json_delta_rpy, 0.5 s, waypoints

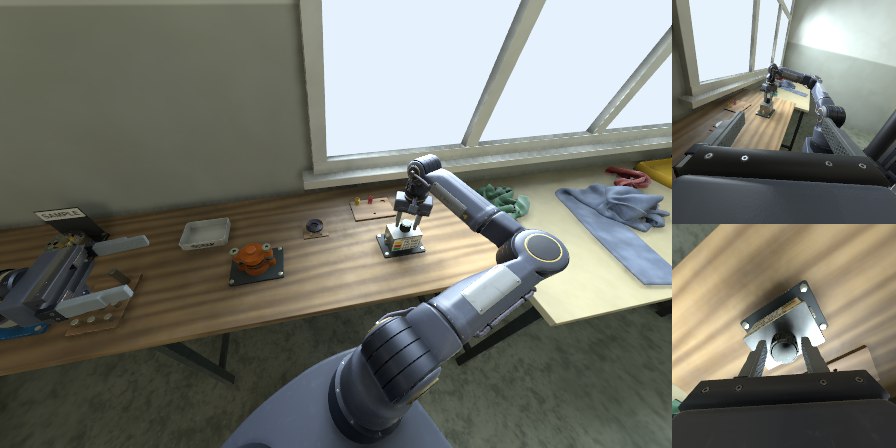R 344 -555 109, 0 -1 -100, 77 64 0, 48. L 403 116 362, -20 -98 -7, -97 19 12, 110. Base. Camera 38 -47 676, 57 -39 -72, -57 -82 0

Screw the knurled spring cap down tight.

{"right": {"position": {"x": 0.2, "y": -0.6, "z": -0.1}, "rotation": {"roll": 0.2, "pitch": 0.0, "yaw": 2.7}, "grip": 0.22}, "left": {"position": {"x": 0.0, "y": 0.1, "z": 0.0}, "rotation": {"roll": -0.1, "pitch": 0.0, "yaw": 0.0}}}
